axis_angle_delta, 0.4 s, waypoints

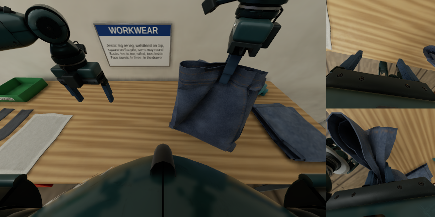R 363 -163 1248, 1 0 -100, 91 -41 0, 20. L 393 239 1142, -1 0 -100, -2 -100 0, 100. Base. Head 0 48. Camera 109 0 1402, 67 0 -74, 0 -100 0

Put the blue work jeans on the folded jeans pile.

right position: -1.0 -2.9 0.3; rotation: -0.01 0.00 1.00 23.4; gripper: 1.1
left position: 0.0 0.0 0.0
head: -0.1 0.0
